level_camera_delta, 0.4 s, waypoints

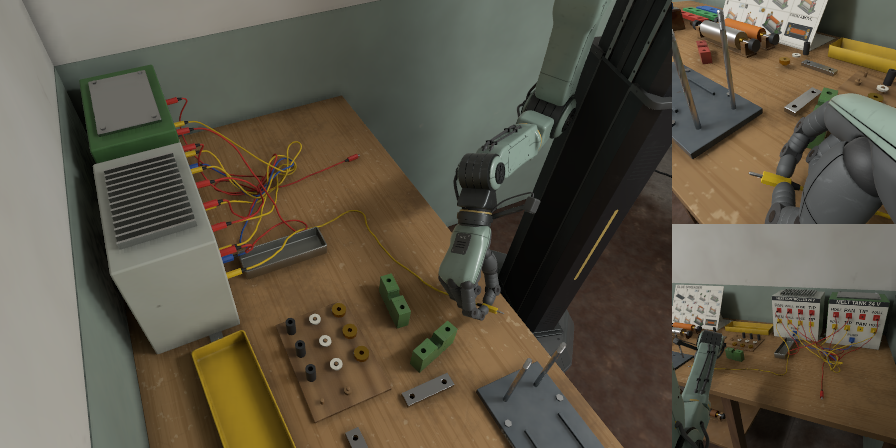R 278 800 502, 37 85 -37, -70 0 -71, 0, tips 22 43 128, 28 67 131, 8 53 77, -14 51 68. Base. Camera 827, 0 74 67, 100 1 0

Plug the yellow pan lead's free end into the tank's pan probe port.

R451450540488500488500t502514493i499488493m500500499r500500499 B500500500
